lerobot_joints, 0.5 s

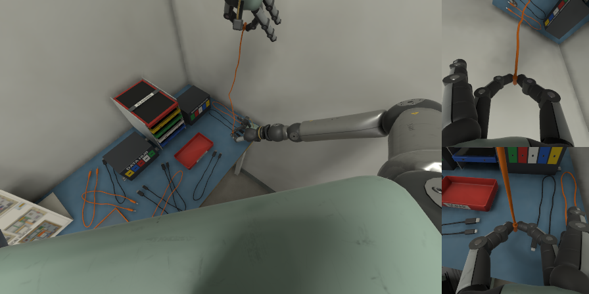R joints 64 55 -117 96 9 2 155, 555 -166 67, 50 65 -57, 80 -60 1, 3, tips 0 -11 144, 23 89 140, 0 9 146, -23 89 140. L joints 138 -9 -115 75 -52 26 69, 605 -174 532, 45 -24 -86, 44 90 -1, 3, tips 0 11 145, 23 -86 142, 0 -10 147, -23 -86 142. Torso joints 886. Base. Camera 120 -15 755, 47 -9 -88, -19 -98 0
{"right_j1.pos": 64.4, "right_j2.pos": 55.5, "right_j3.pos": -117.0, "right_j4.pos": 96.1, "right_j5.pos": 9.2, "right_j6.pos": 2.0, "right_j7.pos": 154.7, "right_grip.pos": 2, "right_thumb_x.pos": 0.0, "right_thumb_y.pos": -11.3, "right_thumb_z.pos": 144.0, "right_index_x.pos": 23.0, "right_index_y.pos": 89.0, "right_index_z.pos": 139.8, "right_middle_x.pos": 0.0, "right_middle_y.pos": 9.4, "right_middle_z.pos": 145.9, "right_ring_x.pos": -23.0, "right_ring_y.pos": 89.2, "right_ring_z.pos": 139.9, "left_j1.pos": 138.1, "left_j2.pos": -8.9, "left_j3.pos": -115.1, "left_j4.pos": 75.5, "left_j5.pos": -51.9, "left_j6.pos": 26.4, "left_j7.pos": 69.4, "left_grip.pos": 2, "left_thumb_x.pos": 0.0, "left_thumb_y.pos": 10.6, "left_thumb_z.pos": 144.8, "left_index_x.pos": 23.0, "left_index_y.pos": -85.7, "left_index_z.pos": 142.1, "left_middle_x.pos": 0.0, "left_middle_y.pos": -10.0, "left_middle_z.pos": 146.9, "left_ring_x.pos": -23.0, "left_ring_y.pos": -86.3, "left_ring_z.pos": 141.7, "t1.pos": 886.4, "forward.pos": 0.0, "left.pos": 0.0, "turn_left.pos": 0.0}

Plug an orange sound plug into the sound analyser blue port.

{"right_j1.pos": 71.7, "right_j2.pos": 58.7, "right_j3.pos": -118.2, "right_j4.pos": 100.9, "right_j5.pos": -0.2, "right_j6.pos": -0.8, "right_j7.pos": 157.1, "right_grip.pos": 0, "right_thumb_x.pos": 0.0, "right_thumb_y.pos": 0.8, "right_thumb_z.pos": 137.7, "right_index_x.pos": 23.0, "right_index_y.pos": 83.0, "right_index_z.pos": 143.2, "right_middle_x.pos": 0.0, "right_middle_y.pos": -11.4, "right_middle_z.pos": 135.8, "right_ring_x.pos": -23.0, "right_ring_y.pos": 87.1, "right_ring_z.pos": 140.6, "left_j1.pos": 138.3, "left_j2.pos": -0.8, "left_j3.pos": -115.5, "left_j4.pos": 87.1, "left_j5.pos": -50.3, "left_j6.pos": 21.3, "left_j7.pos": 71.0, "left_grip.pos": 0, "left_thumb_x.pos": 0.0, "left_thumb_y.pos": -4.1, "left_thumb_z.pos": 138.1, "left_index_x.pos": 23.0, "left_index_y.pos": -85.6, "left_index_z.pos": 142.1, "left_middle_x.pos": 0.0, "left_middle_y.pos": 13.1, "left_middle_z.pos": 135.1, "left_ring_x.pos": -23.0, "left_ring_y.pos": -86.6, "left_ring_z.pos": 141.6, "t1.pos": 888.3, "forward.pos": 0.0, "left.pos": 0.0, "turn_left.pos": 0.0}
